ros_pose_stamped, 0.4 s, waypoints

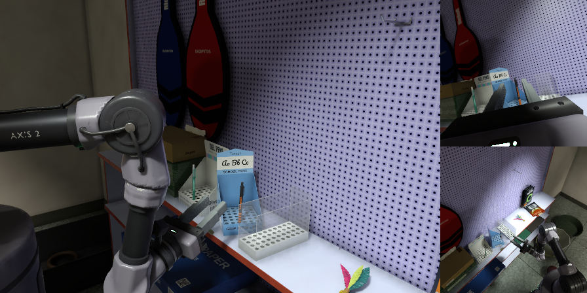R 538 -95 122, 93 25 28, 26 -97 0, 42. Camera 100 -716 483, 57 77 -27, 80 -59 0
pose: {position: {x: 0.5382, y: -0.0945, z: 0.1223}, orientation: {x: -0.597, y: -0.078, z: -0.792, w: 0.106}}
gripper: {position: 0.0422}

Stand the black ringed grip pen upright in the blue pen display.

pose: {position: {x: 0.5344, y: -0.0951, z: 0.1228}, orientation: {x: -0.593, y: -0.079, z: -0.794, w: 0.108}}
